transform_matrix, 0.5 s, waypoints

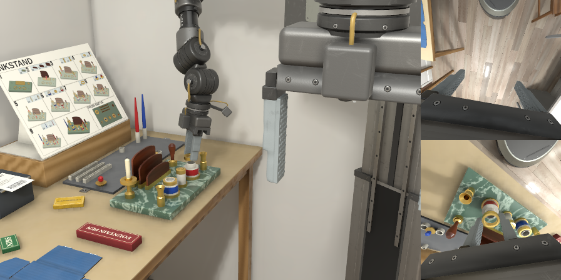R 206 -464 894, 17 -4 -98, 18 98 0, 36. L 570 395 1233, 0 0 -100, -50 86 0, 110. Base. Camera 858 633 1398, -52 -79 -34, -83 55 -1
right matrix: -0.968 0.184 0.170 0.206 0.180 0.983 -0.036 -0.464 -0.174 -0.004 -0.985 0.894; gripper: 0.036
left matrix: -0.864 -0.503 0.001 0.570 -0.503 0.864 -0.003 0.395 0.001 -0.003 -1.000 1.233; gripper: 0.110
base: 0.000 0.000 0.000

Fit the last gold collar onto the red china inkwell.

right matrix: -0.968 0.184 0.172 0.205 0.180 0.983 -0.035 -0.464 -0.175 -0.003 -0.985 0.889; gripper: 0.030
left matrix: -0.864 -0.503 0.001 0.569 -0.503 0.864 -0.004 0.395 0.001 -0.004 -1.000 1.233
